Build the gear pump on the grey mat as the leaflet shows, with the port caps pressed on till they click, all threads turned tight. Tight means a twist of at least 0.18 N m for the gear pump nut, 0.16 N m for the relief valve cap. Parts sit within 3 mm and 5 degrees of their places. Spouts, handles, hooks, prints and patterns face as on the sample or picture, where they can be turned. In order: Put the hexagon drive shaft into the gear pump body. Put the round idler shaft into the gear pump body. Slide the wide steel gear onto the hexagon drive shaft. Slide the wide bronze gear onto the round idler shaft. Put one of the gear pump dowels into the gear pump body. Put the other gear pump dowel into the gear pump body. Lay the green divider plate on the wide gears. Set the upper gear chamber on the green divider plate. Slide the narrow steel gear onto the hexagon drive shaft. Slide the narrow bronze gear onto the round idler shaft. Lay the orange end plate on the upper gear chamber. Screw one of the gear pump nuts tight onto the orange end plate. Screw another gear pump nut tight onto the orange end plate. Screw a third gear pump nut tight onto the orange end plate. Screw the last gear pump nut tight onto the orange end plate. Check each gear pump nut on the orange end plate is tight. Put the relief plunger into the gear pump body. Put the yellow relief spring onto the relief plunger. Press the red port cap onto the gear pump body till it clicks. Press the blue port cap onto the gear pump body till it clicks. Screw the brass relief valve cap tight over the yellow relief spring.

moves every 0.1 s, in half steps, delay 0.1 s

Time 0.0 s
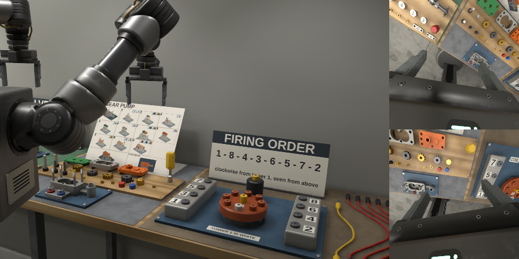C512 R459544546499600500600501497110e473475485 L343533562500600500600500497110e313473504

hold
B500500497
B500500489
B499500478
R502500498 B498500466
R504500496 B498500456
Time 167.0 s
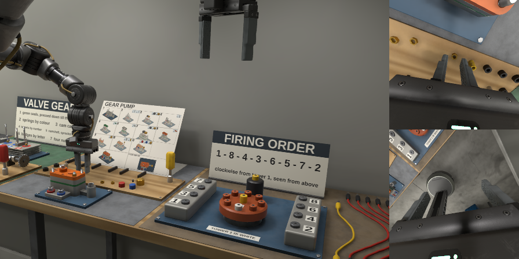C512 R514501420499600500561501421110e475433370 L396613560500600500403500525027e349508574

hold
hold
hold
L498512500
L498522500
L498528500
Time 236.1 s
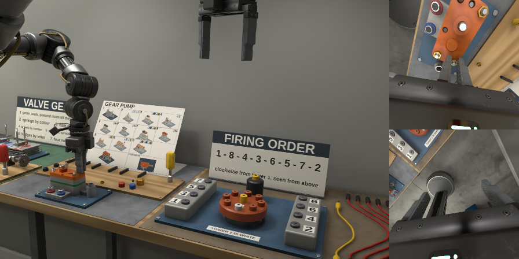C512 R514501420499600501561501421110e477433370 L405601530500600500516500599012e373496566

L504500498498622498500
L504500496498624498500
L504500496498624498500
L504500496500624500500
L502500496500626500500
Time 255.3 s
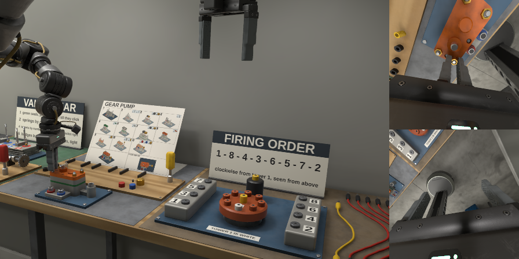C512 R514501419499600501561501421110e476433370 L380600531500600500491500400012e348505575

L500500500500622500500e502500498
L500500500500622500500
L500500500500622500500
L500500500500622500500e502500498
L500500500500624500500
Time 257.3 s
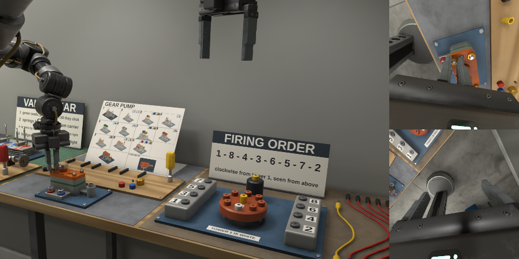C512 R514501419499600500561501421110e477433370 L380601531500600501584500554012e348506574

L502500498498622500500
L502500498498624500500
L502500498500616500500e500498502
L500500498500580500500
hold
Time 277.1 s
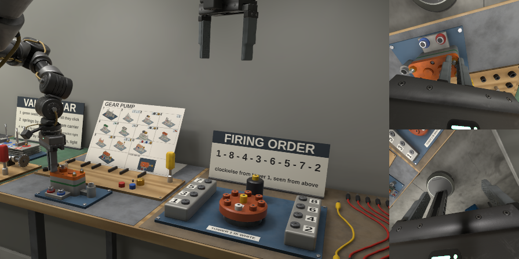C512 R514501419499600501561501421110e477433370 L380601530499600500434500575012e350504574

L502502500500624500500
L502502500500624498500e496500502
L502502500500624498500
L502502500500626500500
L502502500500626500500e500502498
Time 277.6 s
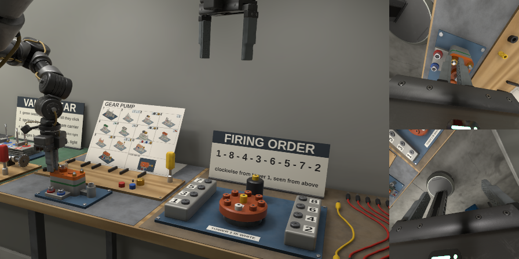C512 R514501419499600501561501421110e477433370 L380601531500600501538499593012e350504574

L502502498498624500500
L502502498498626500500
L502502498498626500500e498500500
L502502498500624500500
L502502498500626500500
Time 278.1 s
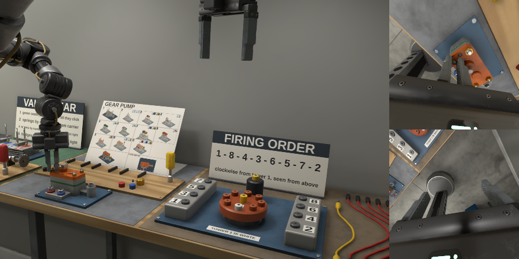C512 R514501420499600500561501421110e477433370 L380601531500600500596500528012e349504574

L502502498500616500500
L500502498500580500500
L500502498500538500500
hold
hold
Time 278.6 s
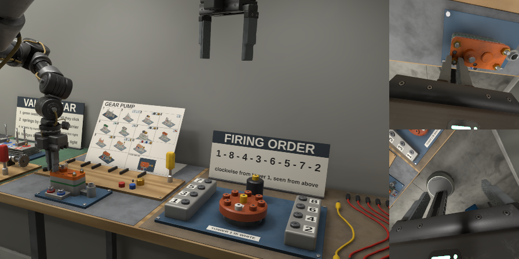C512 R514501420499600501561501421110e477433370 L380602531500600500589500454012e349505574

hold
L500490498498500500510
L500480498498492500505
L500478498500454500500e504478500
L500482498500412500500e504480498
L500496498500384500500e502492500
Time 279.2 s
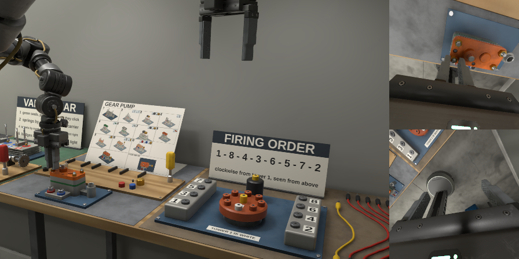C512 R514501420499600500561501421110e477433370 L380599531500600500595500468017e349503575

L500500500500376500500
L500502502500374500500
L500500502500376500500
L500500500500376500500e502498500
L500500498500376500500
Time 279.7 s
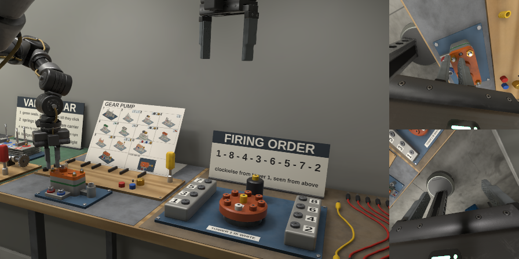C512 R514501420499600500561501421110e477433370 L381599531500600500578500562017e349502575

L500500500502374500500e508494499
L500500500500376500500
L500500500500376500500
L498500500500376500500e502496502
L498500500500376500500
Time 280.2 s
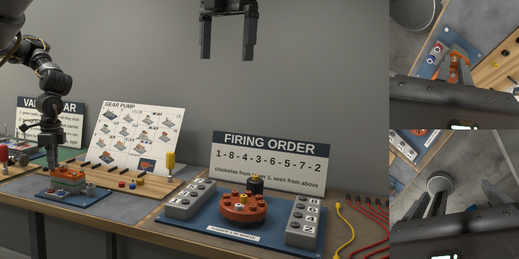C512 R514501419499600500561501421110e477433369 L381599530500600500489500599017e349502574

L500498500500374500500
L500498498500374500500
L500500500500374500500e504494498
L500502500500376500500
L500500500500376500500
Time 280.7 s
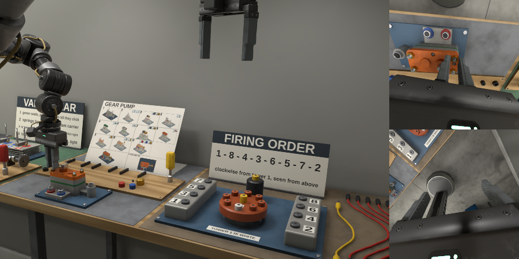C512 R514501419499600501561501421110e477433370 L380599530500600500410500543017e350501574

L500498500500378500500
L500500500500376500500
L500500500500374500500e504494500
L500500500500376500500
L500500500500376500500
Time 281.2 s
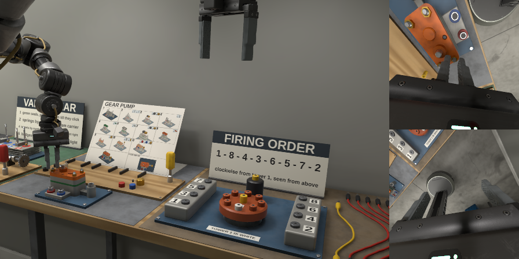C512 R514501420499600500561501421110e476433370 L380599530500600500415500447017e350501574

L500500500500376500500
L500500500500374500500
Re500500498 L500502500500382500500e502496500
L498512500498422500500
L500518500500464500500
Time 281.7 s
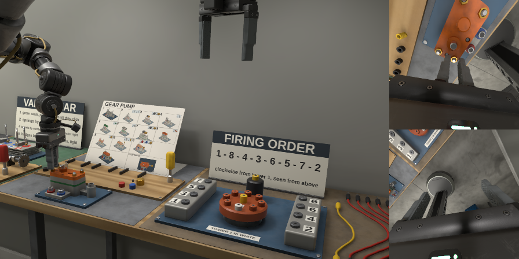C512 R514501420499600501561501421110e477433370 L381599530500600500496500400017e350501574

L498518500
hold
hold
L500498500500500500491
hold
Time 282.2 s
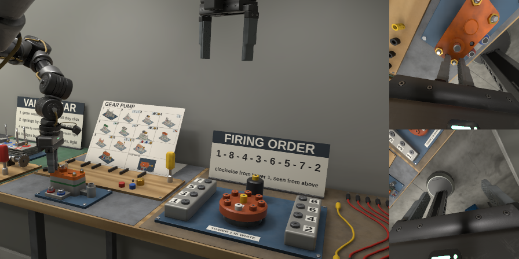C512 R514501420499600501561501421110e477433370 L380602531500600500504500400017e350503574

hold
L502500500
L502500500500508500494
L502500500500542500494
L502500500500584500500
L502500500500610500500e500500502
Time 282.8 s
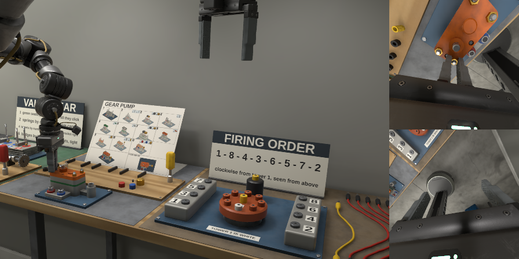C512 R514501419499600501561501421110e477433370 L380602531500600500496500400012e350503574

L502500500500618500500
L500500500500620500500
L500500500500622500500e500500498
L500500500500622500500
L500500500500620500500
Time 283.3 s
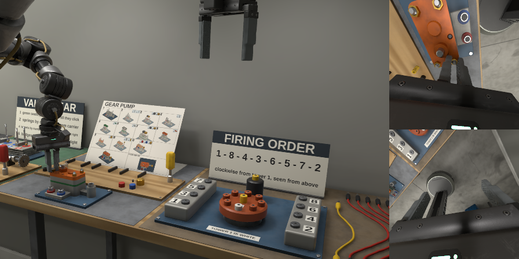C512 R514501420499600501561501421110e477433370 L380602531500600500424500435012e350503574

L500500500500620500500e500498502
L500500500500620500500
L500500500500620500500
L500500500500620500500
L500500500500618500500e502498496
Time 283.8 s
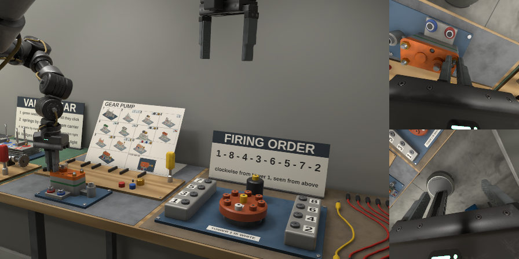C512 R514501419499600501561501421110e476433370 L380602531500600500407500536012e350503574

L500500500500620500500
L500500500500620500500
L500500500500620500500
L500500500500620500500e502498498
L500500500500620500500
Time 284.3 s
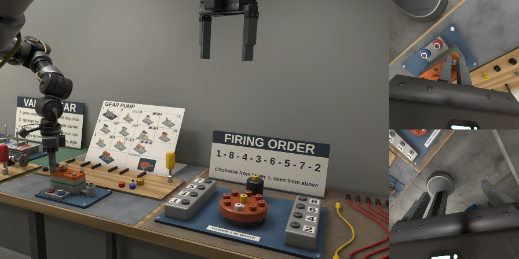C512 R514501419499600501561501421110e477433370 L380602531500600500476500597012e350503574

L500500500500620500500
L500500500500612500500
L500500500500576500500
L500500500500536500500
hold
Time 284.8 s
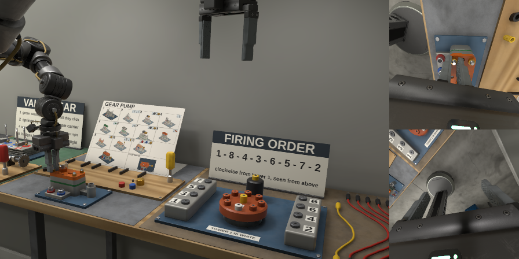C512 R514501420499600501561501421110e476433370 L380602530500600500560500580012e350504574

hold
hold
L500500500500512500500e504494498
L500500500500526500500
L500500500500534500500
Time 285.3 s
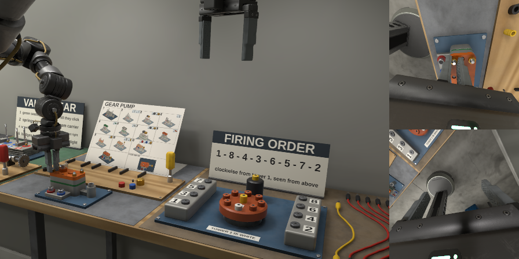C512 R514501420499600500561501421110e476433370 L380602530500600500567500574012e350504574

L500500500500536500500
L500500500500536500500
L500500500500538500500
L500500500500536500500
L500500500500536500500
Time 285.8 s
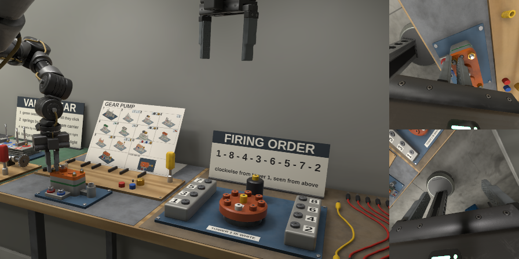C512 R514501420499600501561501421110e477433370 L380602530500600500586500552012e350503574

L500500500500536500500
L500500500500538500500
L500500500500538500500e502496500
L502500500500536500500
L502500500500526500500
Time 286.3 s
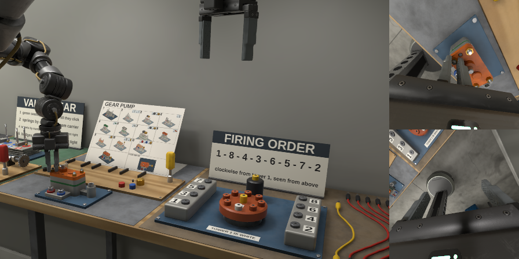C512 R514501420499600501561501421110e477433370 L380602530500600500597500525012e350504574

hold
hold
hold
L500500500500502500510
L500500500500500500504
hold
